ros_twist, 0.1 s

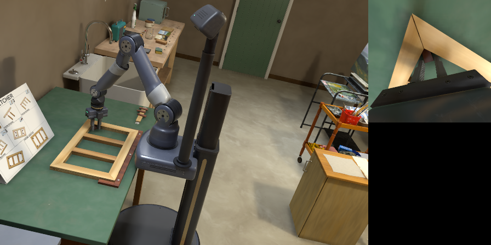R 446 -124 19, -2 2 -100, -71 -70 0, 27. Base. Camera -11 1493 1002, -1 -89 -46, -98 -9 20

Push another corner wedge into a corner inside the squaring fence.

twist: {linear: {x: -0.018, y: 0.014, z: 0.042}, angular: {x: 0.00, y: 0.00, z: 0.00}}
gripper: {position: 0.027}
cmd_vel: {linear: {x: 0.000, y: 0.000}, angular: {z: 0.00}}
